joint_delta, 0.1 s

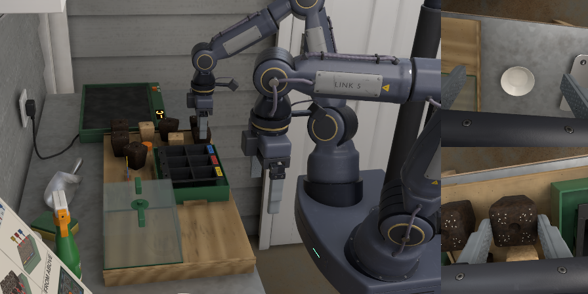R joints 44 12 25 105 -28 59 -2, 382 -391 104, 0 0 -100, 7 100 0, 51. L joints -26 3 -10 93 -19 90 18, 375 215 289, 0 0 -100, 0 100 0, 110. Torso joints 522. Camera 640 1012 822, -19 -86 -48, -98 20 4

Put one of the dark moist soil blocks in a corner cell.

R499495501497504507497494
